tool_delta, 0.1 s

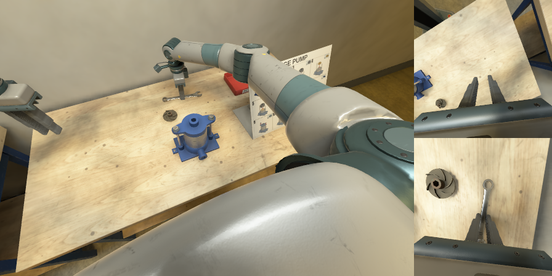R -131 674 653, 1 100 0, -21 0 98, 17. L -492 450 291, 0 100 0, -100 0 -5, 30. Base. Head -28 60. Camera 687, 0 86 50, 100 0 0

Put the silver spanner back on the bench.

R500499500500501500519 L500500500 E500500
